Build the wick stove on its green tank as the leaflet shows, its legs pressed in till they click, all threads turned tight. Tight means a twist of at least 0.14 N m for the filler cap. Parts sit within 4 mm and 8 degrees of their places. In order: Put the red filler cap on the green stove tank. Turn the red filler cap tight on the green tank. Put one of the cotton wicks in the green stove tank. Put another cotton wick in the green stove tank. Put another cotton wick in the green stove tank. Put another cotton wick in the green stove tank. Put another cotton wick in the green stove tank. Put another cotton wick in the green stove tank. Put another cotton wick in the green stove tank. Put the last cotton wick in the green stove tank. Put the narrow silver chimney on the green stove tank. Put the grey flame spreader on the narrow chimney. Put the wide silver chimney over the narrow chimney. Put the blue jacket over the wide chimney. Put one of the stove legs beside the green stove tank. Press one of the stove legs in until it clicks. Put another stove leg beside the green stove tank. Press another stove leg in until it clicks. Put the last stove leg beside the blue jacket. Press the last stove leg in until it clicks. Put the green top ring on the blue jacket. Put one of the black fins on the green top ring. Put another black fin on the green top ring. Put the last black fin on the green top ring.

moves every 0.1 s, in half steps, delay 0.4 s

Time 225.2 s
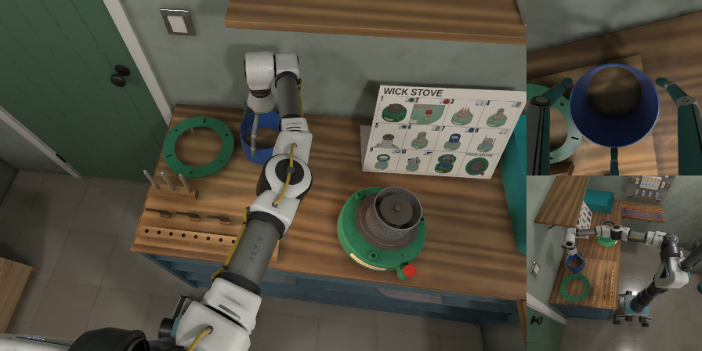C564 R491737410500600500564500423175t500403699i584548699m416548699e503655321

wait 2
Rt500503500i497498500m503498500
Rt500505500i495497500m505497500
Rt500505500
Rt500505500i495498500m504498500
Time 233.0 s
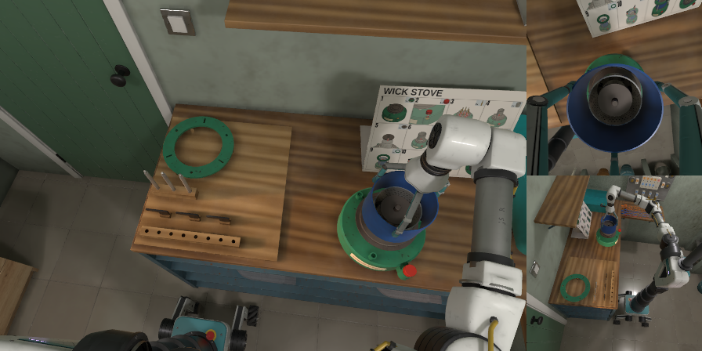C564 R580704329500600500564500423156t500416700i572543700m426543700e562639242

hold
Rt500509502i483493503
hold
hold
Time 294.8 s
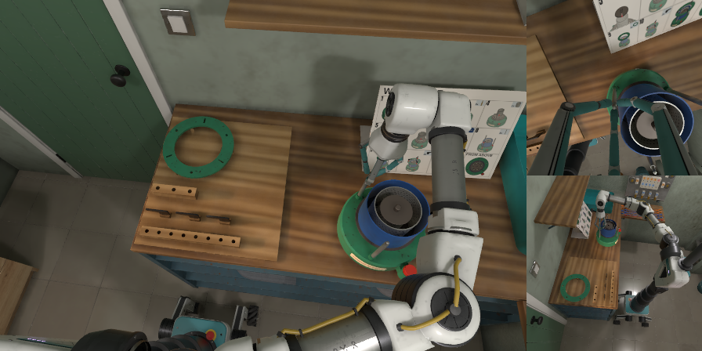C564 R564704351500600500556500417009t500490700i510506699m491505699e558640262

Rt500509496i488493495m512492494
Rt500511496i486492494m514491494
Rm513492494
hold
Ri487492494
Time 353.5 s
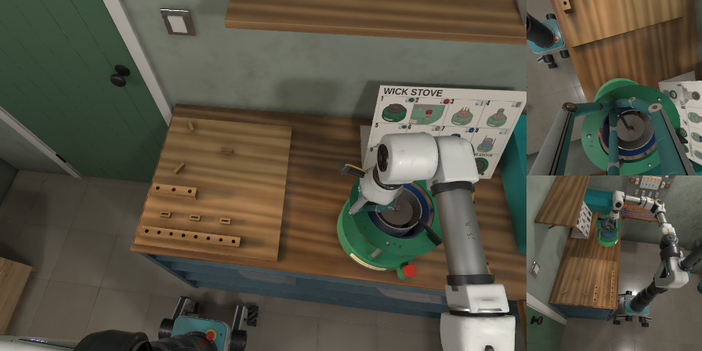C564 R554697326500600509580494560001t500494698i508505700m495501699e562638231

hold
Rt500507498i486491494m509499497
Rt500502499i495497498m503500499
Rt500499500i501500500m499500500
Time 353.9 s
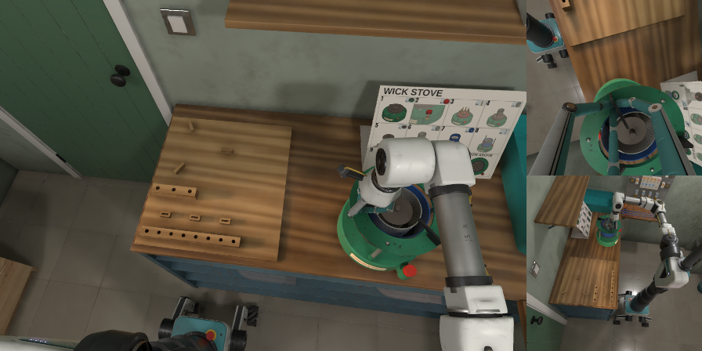C564 R554699326500600509580494560001t500494698i508505700m495501699e562638231

Rt500499500i501500500m499501500
Rt500498500i501501500m498501500
Rt500498500i501501500m498502500
Rt500494500i505503499m494504500
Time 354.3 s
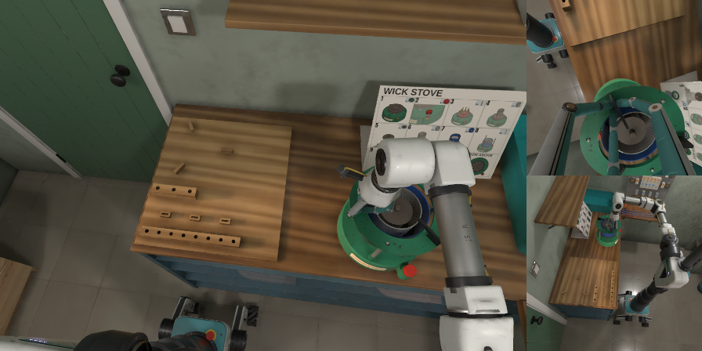C564 R554700326500600509580494560005t500492698i510506700m494501699e562638231

Rt500488501i509505499m489508500
Rt500483501i512507499m485510500
Rt500481501i514508500m484510500
Rt500481500i515508500m484510500
Rt500482500i515508500m485509500
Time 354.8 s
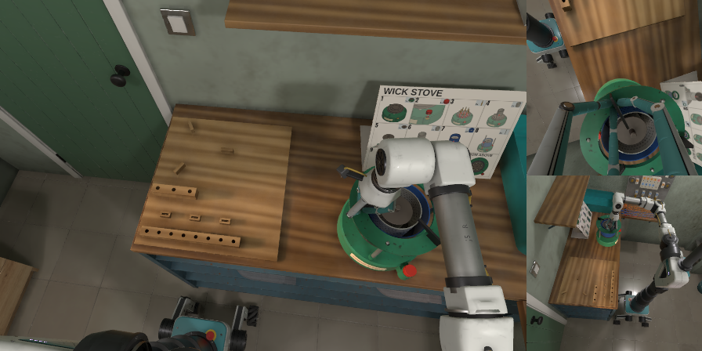C564 R554700326500600509580494560018t500485699i515509700m488506699e562638231

Rt500483500i515509500m485509500
Rt500483500i515509500m485509500
Rt500483500i515509500m484509500
Rt500483500i515509500m484509500
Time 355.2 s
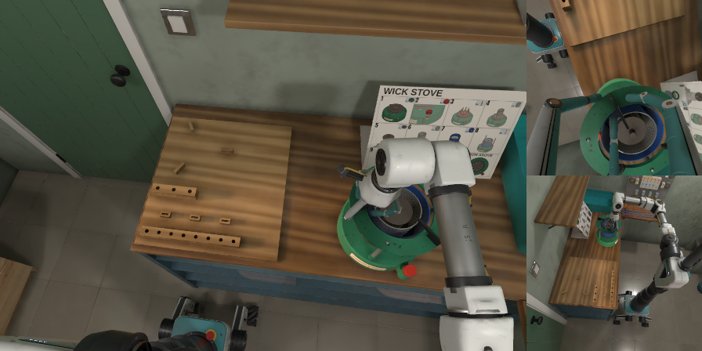C564 R554700326500600509580494560064t500460699i532518699m468518699e562638231

Rt500490500i511506500
hold
R497494497
R497476497
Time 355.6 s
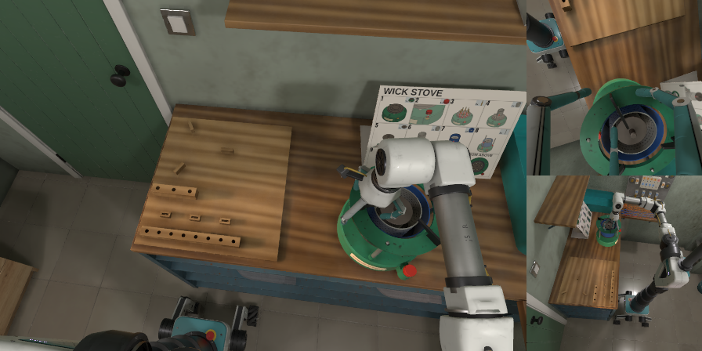C564 R554700326500600509580494560108t500438700i551530700m448530700e562638231

R496454500
R486434504498500501500
R471424509496500500500
R445418520491500500500
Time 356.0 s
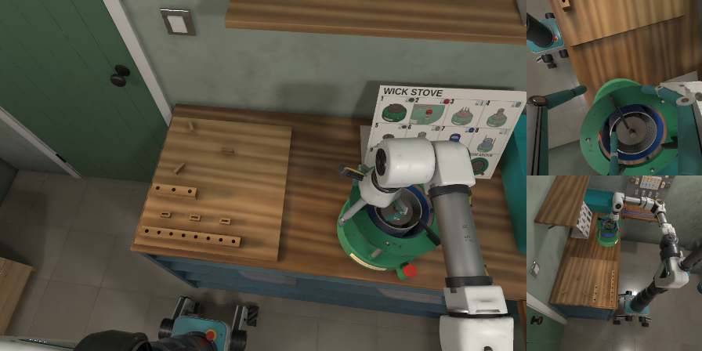C564 R554699326500600509580494560120t500433700i557533700m443533700e562638231

R419416530489500500500
R399422539488500499500
R392432542488500499500
R403450537
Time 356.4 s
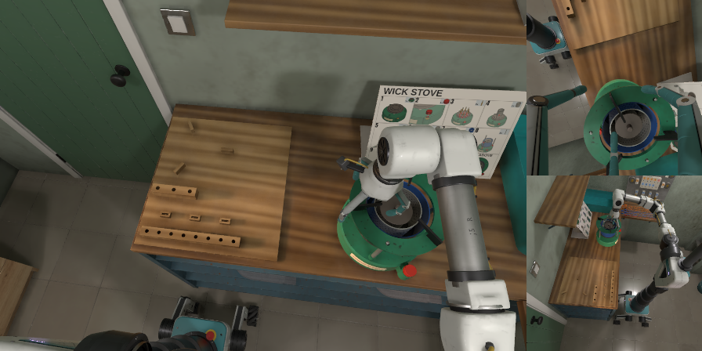C564 R551689327500600508580495560120t500433700i557533700m443533700e562637236

R420466527493500499500
R446478518
R468488508
R484492503
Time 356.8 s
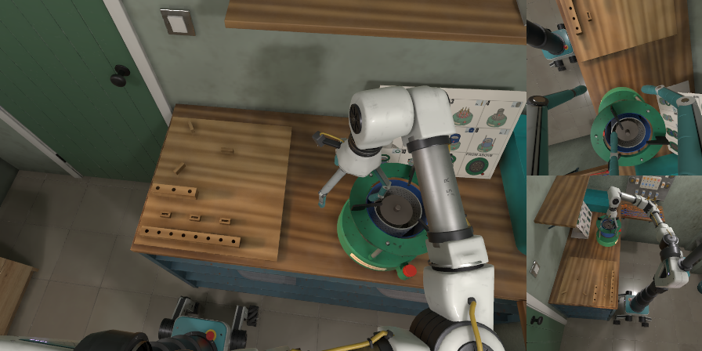C564 R537679333500600502580499560120t500433700i557533700m443533700e560637252

hold
hold
hold
hold
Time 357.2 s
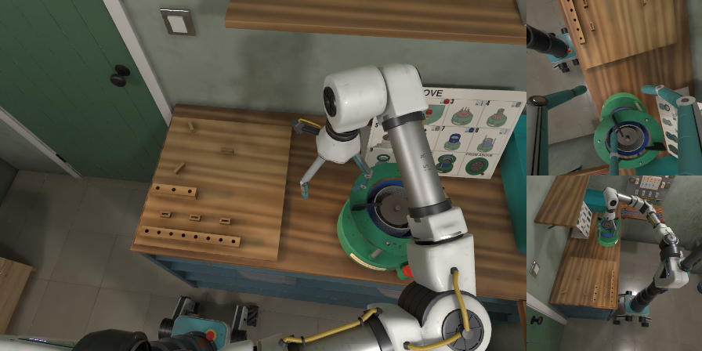C564 R530676336501600500580499560120t500433700i557533700m443533700e559637259

hold
hold
hold
hold
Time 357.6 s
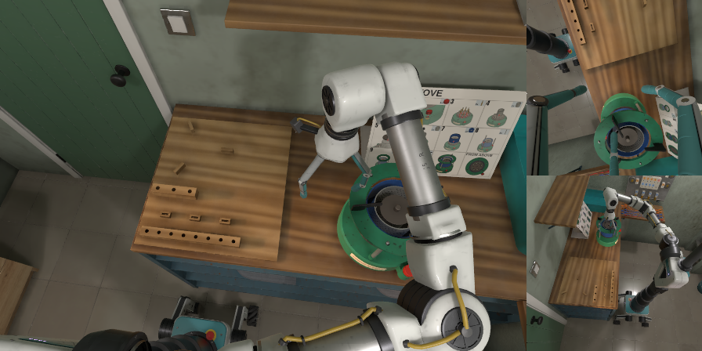C564 R530676336500600500580500560120t500433700i557533700m443533700e559637259

hold
R497498497
hold
hold
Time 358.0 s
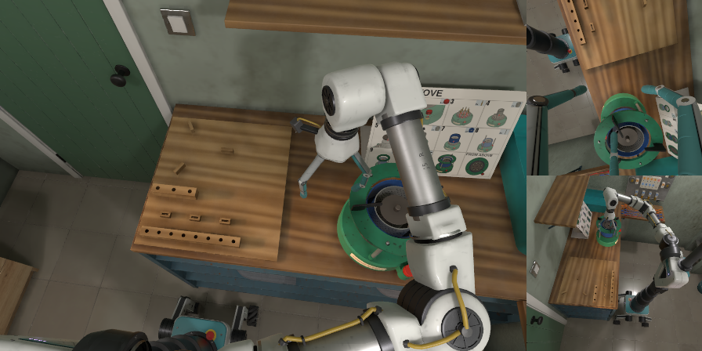C564 R530676336500600500580500560120t500433700i557533700m443533700e559637259

done
